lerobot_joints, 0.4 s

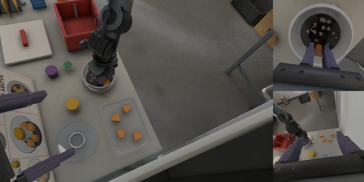R joints 67 25 -106 93 -22 16 -120, 375 106 1193, -22 81 -55, 97 15 -17, 94. L joints -21 36 -39 84 -16 -43 80, 131 277 855, 0 0 -100, -31 95 0, 25. Torso joints 772. Camera 485 156 1497, -36 31 -88, 39 91 16
{"right_j1.pos": 67.3, "right_j2.pos": 24.8, "right_j3.pos": -106.3, "right_j4.pos": 93.3, "right_j5.pos": -21.9, "right_j6.pos": 16.4, "right_j7.pos": -119.6, "right_grip.pos": 100, "left_j1.pos": -21.1, "left_j2.pos": 36.3, "left_j3.pos": -39.4, "left_j4.pos": 84.3, "left_j5.pos": -15.8, "left_j6.pos": -43.4, "left_j7.pos": 79.9, "left_grip.pos": 26, "t1.pos": 772.2}

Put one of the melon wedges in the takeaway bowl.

{"right_j1.pos": 67.3, "right_j2.pos": 24.8, "right_j3.pos": -106.3, "right_j4.pos": 93.3, "right_j5.pos": -21.9, "right_j6.pos": 16.4, "right_j7.pos": -119.6, "right_grip.pos": 100, "left_j1.pos": -20.6, "left_j2.pos": 35.7, "left_j3.pos": -39.8, "left_j4.pos": 82.9, "left_j5.pos": -15.3, "left_j6.pos": -42.8, "left_j7.pos": 79.3, "left_grip.pos": 23, "t1.pos": 772.3}
